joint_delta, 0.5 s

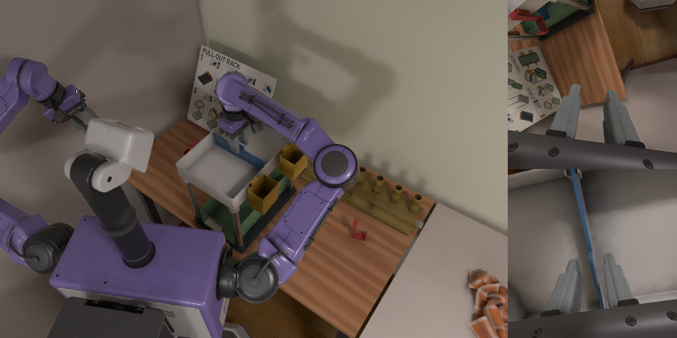R joints 125 36 76 97 -23 -116 36, 478 -123 326, 0 0 -100, -87 48 0, 30. L joints 144 72 77 111 84 122 -147, 402 265 435, 21 -30 -93, -44 82 -37, 30. Torso joints 704. Base. Camera -292 -342 1186, 62 15 -77, 17 -98 -5

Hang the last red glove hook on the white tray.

R592576451494609383588494 L500500500501500500501500 B500500500
